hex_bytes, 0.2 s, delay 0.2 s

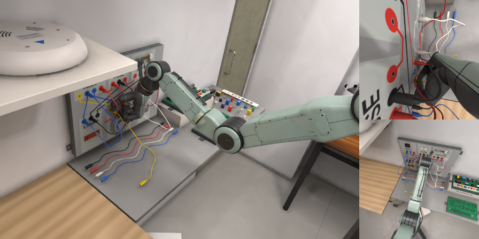R -183 615 916, -88 44 -19, 37 88 30, 0, tips 20 43 128, 24 67 132, 8 54 76, -14 51 68. Base. Camera 790, 7 55 83, 99 -13 0

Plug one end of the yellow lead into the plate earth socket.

7F67FC6BC800800800EAC7F67618387E68B08377F48078378017E7842800800803
